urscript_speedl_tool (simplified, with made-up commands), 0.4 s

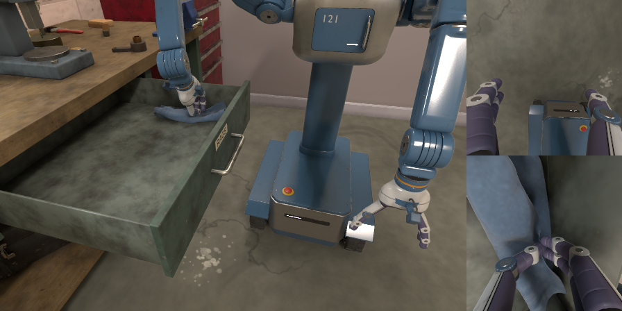R -128 432 865, 15 83 53, 24 -55 80, 0, tips 0 -7 146, 12 3 147, -12 5 147. L 352 546 427, -2 100 -5, -96 -1 30, 126, tips 0 75 145, 12 -74 147, -12 -74 147. Camera 1085, -2 59 81, 100 3 0

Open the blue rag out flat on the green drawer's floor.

right: speedl(in_tool([0.000, 0.000, 0.000, 0.00, 0.00, 0.00]), a=5)
right: rq_move(212)
right: set_thumb([0.000, -0.038, 0.003])
right: set_index([0.000, 0.034, 0.002])
right: set_middle([0.000, 0.034, 0.001])
left: speedl(in_tool([0.000, 0.000, 0.000, 0.00, 0.00, 0.00]), a=5)
left: rq_move(0)
left: set_thumb([0.000, 0.000, 0.000])
left: set_index([0.000, 0.000, 0.000])
left: set_middle([0.000, 0.000, 0.000])
